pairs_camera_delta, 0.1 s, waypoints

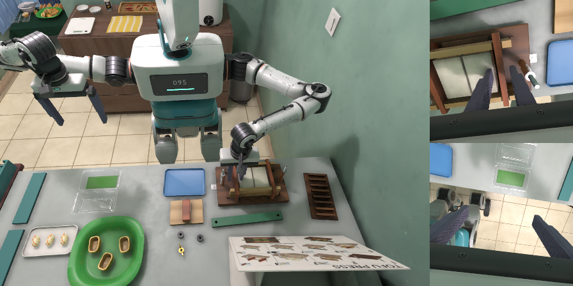R -434 -76 794, -2 59 80, -100 6 -7, 128. L 79 130 935, -2 59 80, -100 4 -6, 34. Base. Camera 1712, 2 -59 -80

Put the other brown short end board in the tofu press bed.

R: position x=+1 y=+0 z=+0 | L: position x=+1 y=-30 z=-40 rotation rx=-0.1 ry=+0.0 rz=+0.0 grip=+6 | base forward=+0 left=+0 turn_left=+0.0
